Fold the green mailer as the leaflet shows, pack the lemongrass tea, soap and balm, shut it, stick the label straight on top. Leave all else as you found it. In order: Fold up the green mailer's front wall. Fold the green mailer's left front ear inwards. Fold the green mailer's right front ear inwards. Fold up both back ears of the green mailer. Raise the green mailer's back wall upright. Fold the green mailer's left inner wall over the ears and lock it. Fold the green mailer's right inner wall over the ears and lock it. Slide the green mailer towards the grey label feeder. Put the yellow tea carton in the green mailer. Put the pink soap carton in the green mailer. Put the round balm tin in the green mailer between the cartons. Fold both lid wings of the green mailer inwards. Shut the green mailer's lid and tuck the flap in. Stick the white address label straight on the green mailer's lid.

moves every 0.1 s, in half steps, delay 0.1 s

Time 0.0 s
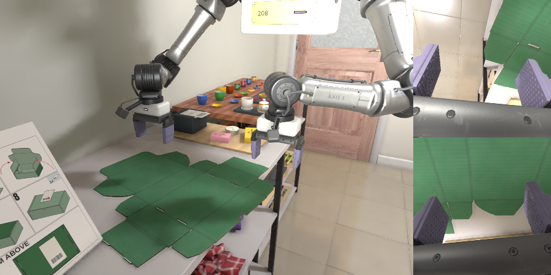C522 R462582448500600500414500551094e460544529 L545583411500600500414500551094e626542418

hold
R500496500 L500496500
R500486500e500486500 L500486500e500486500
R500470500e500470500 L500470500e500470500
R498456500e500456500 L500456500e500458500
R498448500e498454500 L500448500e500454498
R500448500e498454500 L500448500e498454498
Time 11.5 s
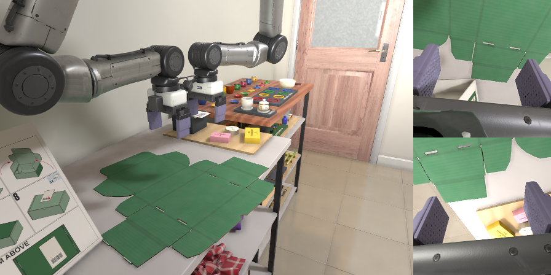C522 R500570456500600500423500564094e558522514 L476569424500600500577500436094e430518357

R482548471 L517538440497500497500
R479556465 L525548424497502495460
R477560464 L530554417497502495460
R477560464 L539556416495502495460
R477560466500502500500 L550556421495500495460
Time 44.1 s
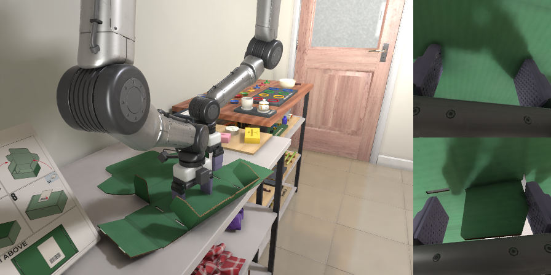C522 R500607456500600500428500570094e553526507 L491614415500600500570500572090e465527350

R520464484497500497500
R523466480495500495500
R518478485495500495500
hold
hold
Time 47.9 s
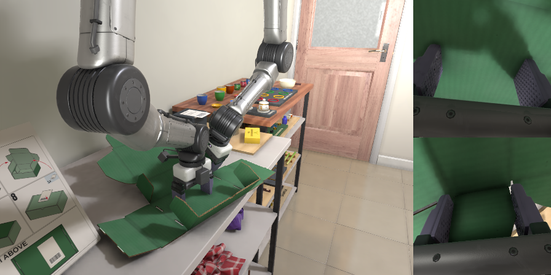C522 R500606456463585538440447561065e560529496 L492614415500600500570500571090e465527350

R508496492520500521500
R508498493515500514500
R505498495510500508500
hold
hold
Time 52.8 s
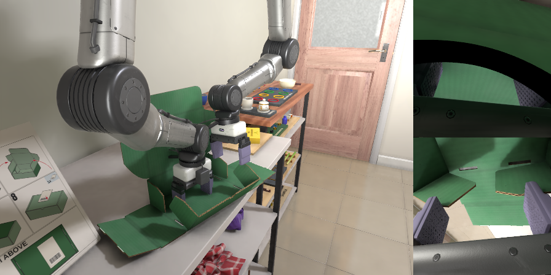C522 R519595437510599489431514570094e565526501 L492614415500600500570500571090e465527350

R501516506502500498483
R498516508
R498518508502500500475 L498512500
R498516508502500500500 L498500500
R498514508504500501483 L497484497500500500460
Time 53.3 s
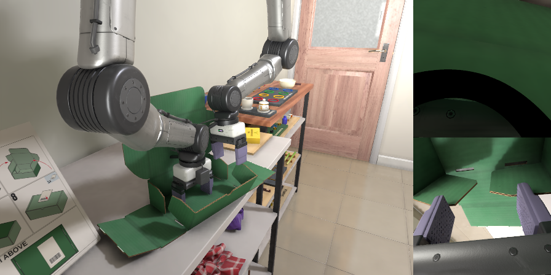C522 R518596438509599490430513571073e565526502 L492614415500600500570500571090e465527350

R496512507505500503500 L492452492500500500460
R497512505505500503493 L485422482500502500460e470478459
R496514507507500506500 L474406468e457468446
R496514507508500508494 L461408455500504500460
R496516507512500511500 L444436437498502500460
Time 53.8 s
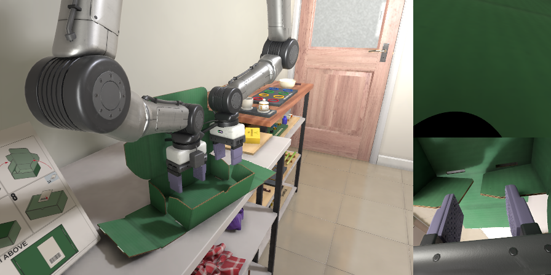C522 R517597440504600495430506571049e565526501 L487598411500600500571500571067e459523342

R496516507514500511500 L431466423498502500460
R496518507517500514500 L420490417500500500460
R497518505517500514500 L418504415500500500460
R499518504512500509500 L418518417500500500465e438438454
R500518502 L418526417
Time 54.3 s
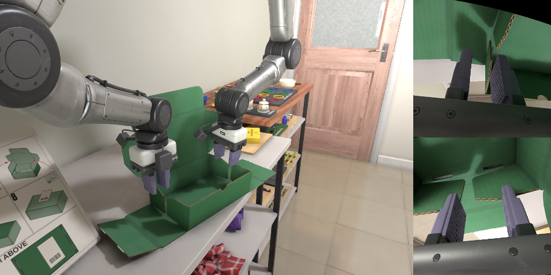C522 R515598441492599507430489571047e567526499 L469592391500600500571500570022e445508325

L417532421
L421536421
L426540427
L434542436
L456552458
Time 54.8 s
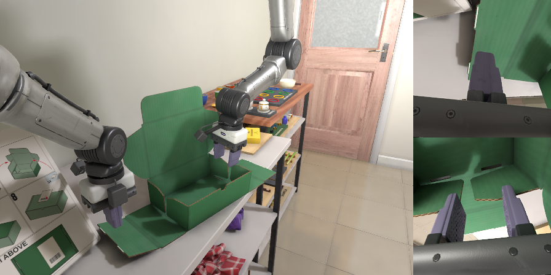C522 R515598441491599508431488571047e567527498 L448603370500600500571500570000e433495318

L478560479
L497554495
L502538500
L502520500
hold
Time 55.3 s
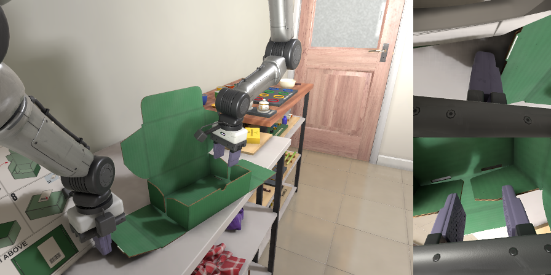C522 R515598441491599508431488571047e567527498 L445614368500600500571500570000e435500321

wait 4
L501500496
hold
hold
L500498500
hold
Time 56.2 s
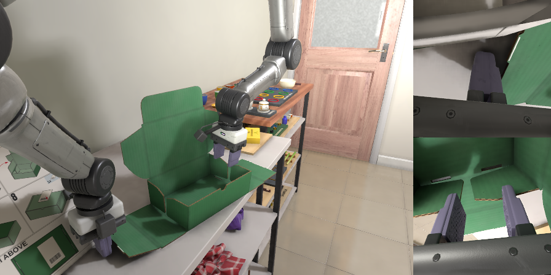C522 R515598441491599508431488571047e567527498 L445614367500600500572500570000e436500322

R503518503500500498495
R503518503502500500500 L504502501
R503518503504500501493 L509502506
R502516502504500501500 L512490509
R501514504505500503500 L512476511
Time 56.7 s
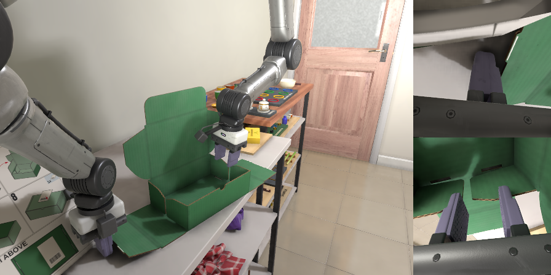C522 R515598441490599510431486571039e567527498 L447614368500600500572500570000e436501322

R499514504507500506500 L510468508e488484491
R501516504509500506500 L512468513
R502516502507500504500 L515468518
L520468521502500498540
L524470524506500493540
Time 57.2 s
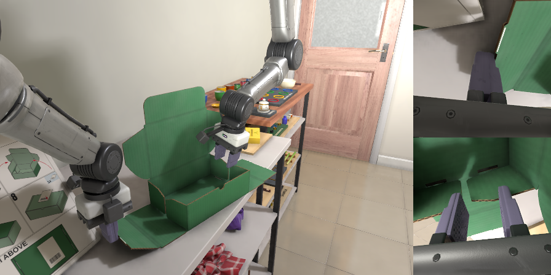C522 R515598441485598515432479570039e568527497 L449607371500600500572500570000e434498320

L524474524511500488540
L522474521518500481540
L522474521524500476540
L522476521524500475540
L525478524524500475540
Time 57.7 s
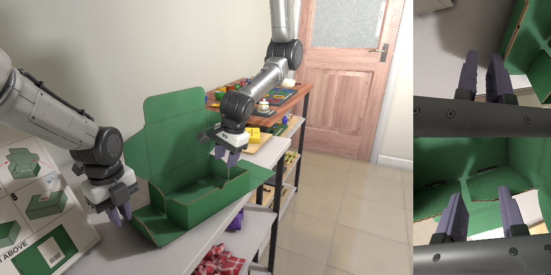C522 R515598441485598515432479570039e568527496 L455598376514598513570481569024e430493318

L527482526524500475540
L530486529524500475535
L532492530521500478500
L534498532518500481500
L534504532516500485500
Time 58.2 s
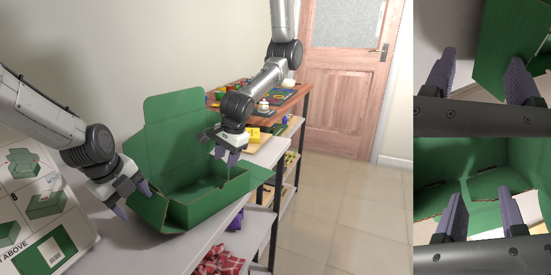C522 R515598441485598515432479570039e568527496 L461595383532590530564456563064e426491319

L530504529511500488500
L520502519506500493500
hold
hold
hold
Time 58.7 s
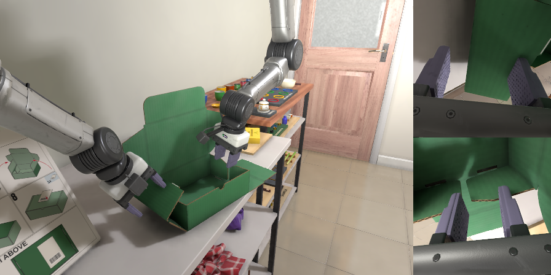C522 R515598441485598515432479570039e568527496 L467595389540584538560445558072e425495323

L507506508500500498500
L515508516502500498500
L522510521500500502500
L526508522495500505496
L528506522492500507500
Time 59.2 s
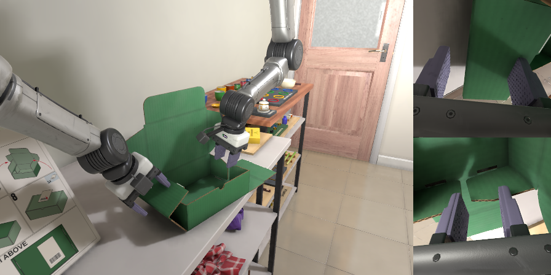C522 R515598441485598515432479570039e568527496 L470597392539584538560445558072e427497324

L528506522492500507489
L528508522492500508500
L528508522490500510480
L526510520487500514500
L521512517484500517488
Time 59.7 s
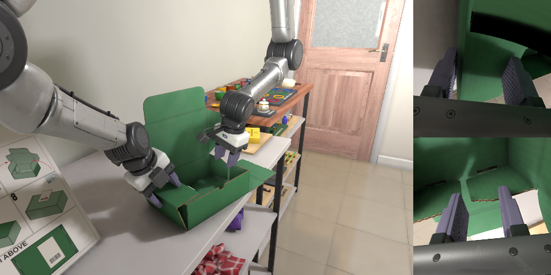C522 R515598441485598515432479570039e568527496 L477598398533589532564454562053e437504324

L516518512481500520500
L509524506479500520491
L502530498482500517500e524526522
L502536500490500510496
L500538498492500508500
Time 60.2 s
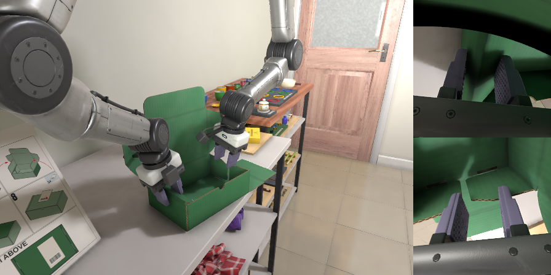C522 R515598441485598515432478570039e568527496 L478602399517597517569476568032e447511327

L499538496492500507500
L499534496495500505500
L499530496495500503500
L499526496492500508500
L497524495487502512500
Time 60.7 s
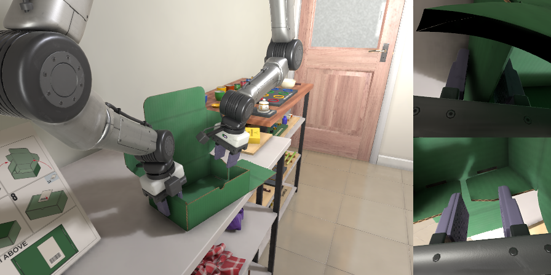C522 R515598441485598515432479570039e568527496 L478610399513598512570482569032e451515331

L499524496485500513500
L500526498487500514500
L502524498490500510500
L502516498
L502500498495500503500
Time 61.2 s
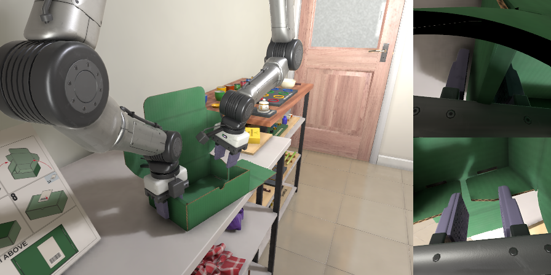C522 R515598441485598515432478570039e568527496 L477612398503600503571496570032e455518334

L502488500498500502490
L502486500497500503500
L498490498497502503481
L495496495
L498498498500500500500
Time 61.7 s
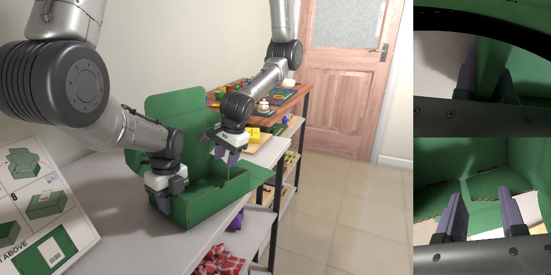C522 R515598441485598515432479570039e568527496 L476610398500600500572500570013e455517334

L498500498500500500497
L497500495
hold
hold
hold
L498506498
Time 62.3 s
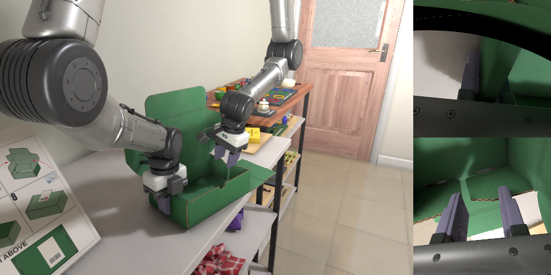C522 R515598441485598515432479570039e568527496 L476610397500600500572500570011e455517333

L498512498500500500497
hold
hold
hold
hold
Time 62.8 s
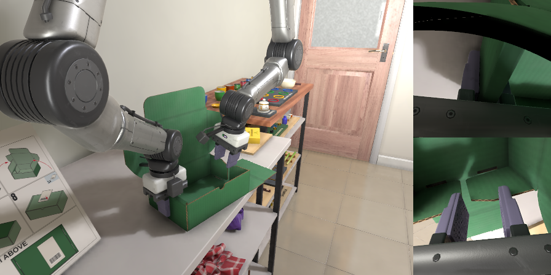C522 R515598441485598515432479570039e568527496 L476611397500600500572500570009e455517334

hold
L498504500
L498512498
L498522498500500500504
L498524498
hold
L498526498
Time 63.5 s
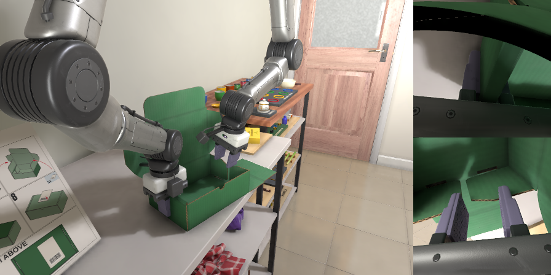C522 R515598441485598515432479570039e568527496 L476611397500600500572500570009e456517334

hold
L498520498
L498522498
hold
L498524498
hold
L498522498498500500517
L498510498
L498498498
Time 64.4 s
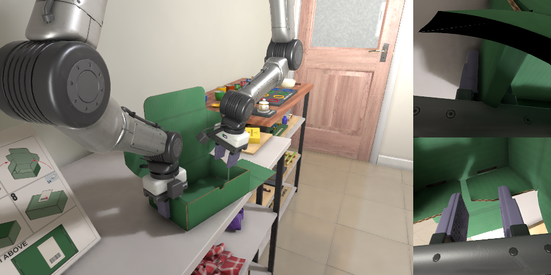C522 R515598441485598515432478570039e568527496 L476612397501600501572499570013e456518334

L498488498
L498484498
L500488500
hold
hold
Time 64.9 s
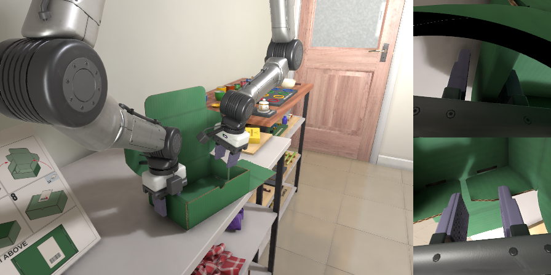C522 R515598441485598515432479570039e568527496 L476609397501600500572500570030e455517333

hold
hold
L500500500500500500497
L502500500
hold
L500502498
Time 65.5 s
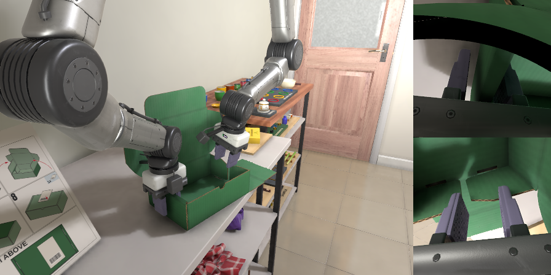C522 R515598441485598515432479570039e568527496 L476609397501600500572500570030e455517333

L498504498
L498506498
L498506498
hold
L498504498500500500497
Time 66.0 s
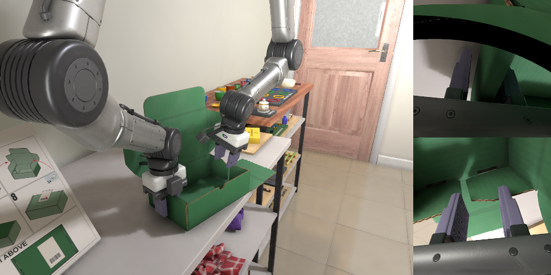C522 R515598441485598515432479570039e568527496 L476610397501600500572500570027e455517333

hold
L500502498500500502497
hold
L500500498500500500497
L500500498
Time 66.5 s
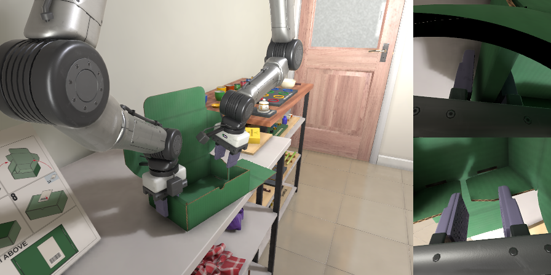C522 R515598441485598515432479570039e568527496 L476610397500600500572500570018e455517333

L500500498500502500497
hold
L500500498500500500497
hold
L500500498500500500497
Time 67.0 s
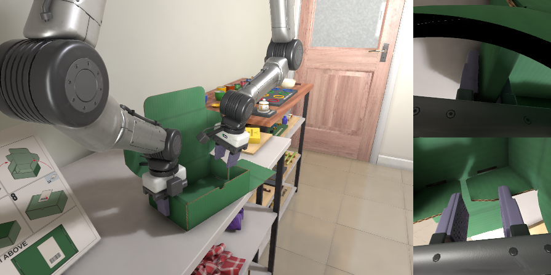C522 R515598441485598515432479570039e568527496 L476611397500600500572500570012e455517333

hold
L500500498500500500497
hold
L500506498
L500514498e494504509
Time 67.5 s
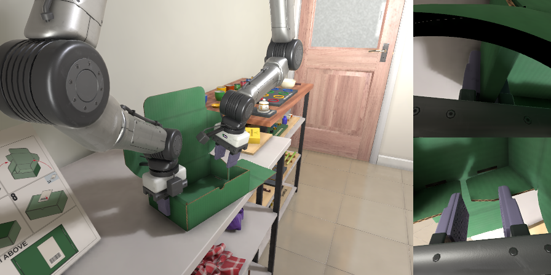C522 R515598441485598515432479570039e568527496 L476611397500600500572500570009e456517333

L500520498
L500526498500500500504
L500528498
hold
hold
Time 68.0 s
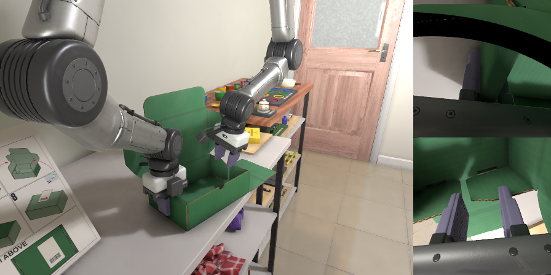C522 R515598441485598515432478570039e568527496 L476611397500600500572500570009e455517334

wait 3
L498518498
hold
L498520498
L498522498
L498524498
L498526498
hold
L498522498498500500518
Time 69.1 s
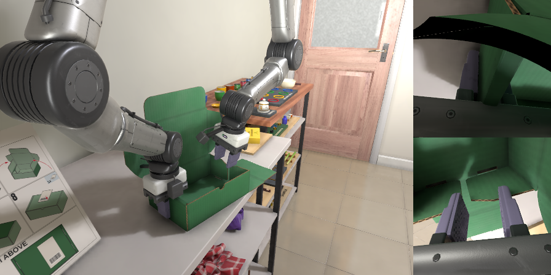C522 R515598441485598515432478570039e568527496 L476612397500600500572500570013e455518335

L498510498
L498496498
L498488498500500500500
L500484500
L500488500
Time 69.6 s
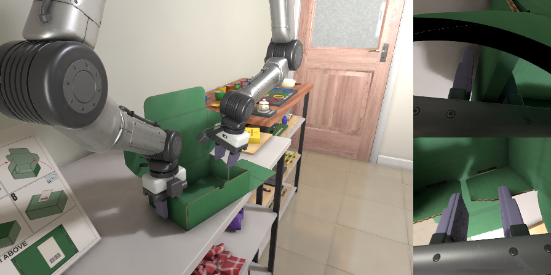C522 R515598441485598515432479570039e568527496 L476610397500600500572500570031e454517333

hold
hold
L502500500
hold
hold
L502502500
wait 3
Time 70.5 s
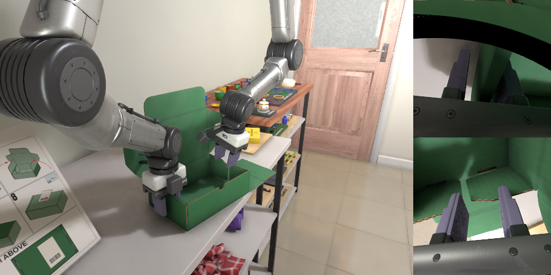C522 R515598441485598515432479570039e568527496 L476609397500600500572500570031e454517333

R503502505 L500506500500500500497
R505490505498502498497 L500512498
R512482511493508494500 L502516498
R521482517488516491500 L500518498
R528490522485524486500 L500512500500500500497
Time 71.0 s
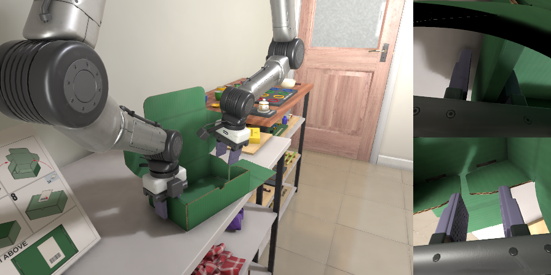C522 R517596442488599512434483573036e569526498 L476612397500600500572500570028e455517334

R533498526483530486497
R533504526484532488500e527482524 L498508500500500500497
R534504524488534491497
R528506522493536494500 L500510500498500500497
R528508522498538498497
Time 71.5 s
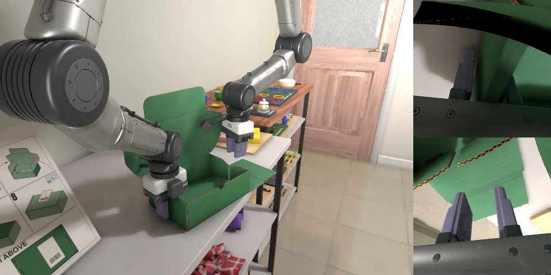C522 R525596449500600501458499591030e578521504 L476612397501600500572499570019e455517334

R526510522502540498500 L498508500500500500497
R528510522504540499497 L498508500
R526510520504540501500 L498508500500500500497
R526512520504538501497
R526512522502538498500 L500508500498500500497
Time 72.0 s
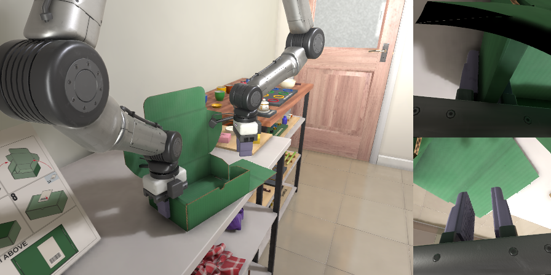C522 R531598454501600503489497599021e586519502 L476612397501600501572499570013e455517334

R526510522502540498497 L498508500
R528510522502540500500 L498508500498500500497
R528510520504538501497
R526510522504538501500e523488497
R526510522502540498497
